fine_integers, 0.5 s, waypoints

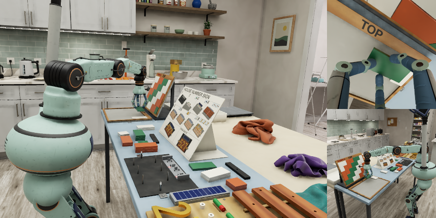R 483 527 876, 0 3 -100, -9 -99 -4, 38, tips 0 -20 143, 28 11 146, -28 11 146. Base. Camera -66 -1098 1232, 41 89 -21, 91 -41 3
48336,52717,87637,-31030,1470,-31,3773,0,-2034,14286,2810,1082,14557,-2824,1057,14570,0,0,0

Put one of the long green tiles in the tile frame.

48275,52764,87166,-31037,1468,-31,2339,0,-2017,14279,1358,778,14069,-1391,816,14131,-10,-10,1
